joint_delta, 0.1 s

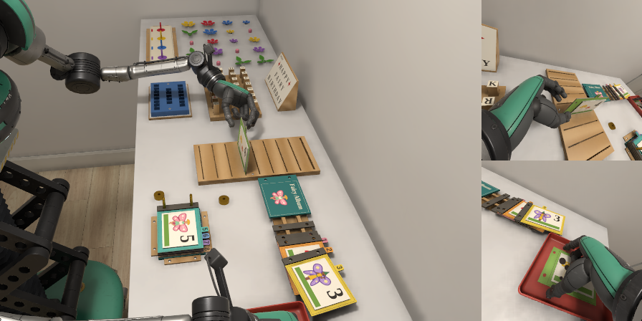R joints 48 57 -37 68 85 -53 -6, 608 -414 16, -2 29 -96, 100 6 0, 68, tips 15 -10 123, 15 102 125, 6 45 62, -10 43 56, -22 41 51. L joints 35 32 -15 79 85 -55 20, 620 175 67, -2 -88 -47, -100 -2 10, 30, tips 15 -24 125, 24 -69 126, 6 -69 125, -9 -40 66, -21 -39 60. Torso joints 223. Base. Camera 502 -804 719, 10 78 -62, 99 -11 2

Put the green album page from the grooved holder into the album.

R508507502510498487511501t499501500i500502499m500499501r500500500l501499501 L497491493503490512501500t500500499i500500500m500500500r500500500l501500500 B500500500
